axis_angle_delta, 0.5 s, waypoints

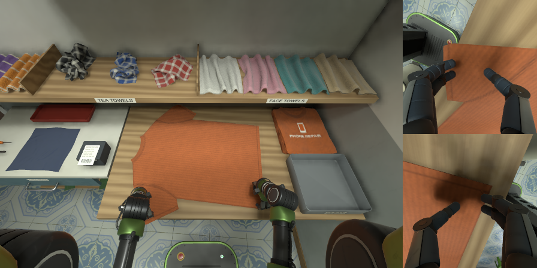R 356 -259 39, 0 0 -100, -97 -23 0, 37, tips 0 -27 144, 12 28 146, -12 28 146. L 319 242 39, -1 0 -100, 92 39 -1, 51, tips 0 35 145, 12 -34 146, -12 -34 146. Base. Head 0 54. Camera 104 0 901, 58 0 -81, 0 -100 0

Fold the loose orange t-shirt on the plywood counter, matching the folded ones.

right position: 0.0 0.0 -2.0; rotation: -0.08 -0.15 -0.99 0.3; gripper: 4.6; thumb: 0.0 -0.6 0.1; index: 0.0 0.3 0.1; middle: 0.0 0.3 0.1
left position: 0.1 0.0 -2.0; rotation: 0.08 -0.96 0.28 0.1; gripper: 5.3; thumb: 0.0 0.1 0.0; index: 0.0 -0.1 0.0; middle: 0.0 -0.1 0.0
base: 0.0 0.0 0.0
head: 0.1 0.0
